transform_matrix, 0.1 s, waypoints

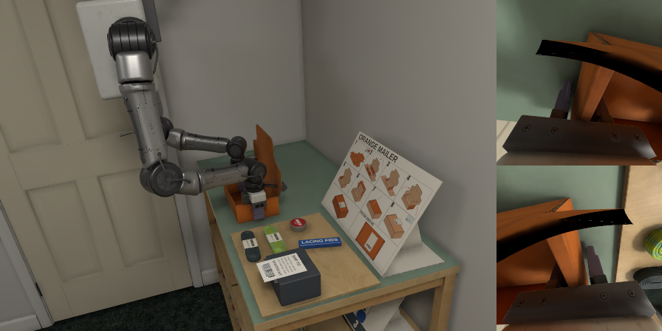R 340 -205 24, 0 1 -100, 2 -100 -1, 26. L 336 29 24, 0 1 -100, 2 -100 -1, 27. Base. Camera 106 -1311 727, 18 89 -41, 97 -24 -10
right matrix: 1.000 0.017 0.000 0.340 0.017 -1.000 0.005 -0.205 0.000 -0.005 -1.000 0.024; gripper: 0.026
left matrix: 1.000 0.019 -0.001 0.336 0.019 -1.000 0.005 0.029 -0.001 -0.005 -1.000 0.024; gripper: 0.027
base: 0.000 0.000 0.000

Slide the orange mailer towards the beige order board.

right matrix: 1.000 0.017 0.000 0.340 0.017 -1.000 0.004 -0.205 0.000 -0.004 -1.000 0.022; gripper: 0.034
left matrix: 1.000 0.014 -0.002 0.334 0.014 -1.000 0.004 0.030 -0.002 -0.004 -1.000 0.022; gripper: 0.034
base: 0.001 0.000 0.000
